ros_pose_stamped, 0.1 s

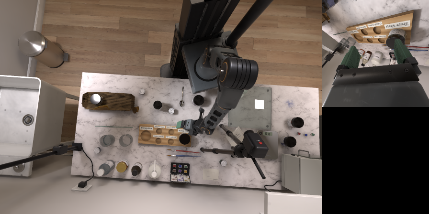R 363 -205 153, -4 -47 -88, 48 76 -43, 88. Base. Camera 312 -336 1175, -10 2 -100, 23 97 0
pose: {position: {x: 0.3628, y: -0.2055, z: 0.1526}, orientation: {x: 0.244, y: 0.938, z: -0.242, w: 0.042}}
gripper: {position: 0.0877}
base: {forward: 0.0000, left: 0.0000, turn_left: 0.000}

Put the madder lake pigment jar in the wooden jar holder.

pose: {position: {x: 0.3453, y: -0.2084, z: 0.1535}, orientation: {x: 0.181, y: 0.953, z: -0.244, w: 0.000}}
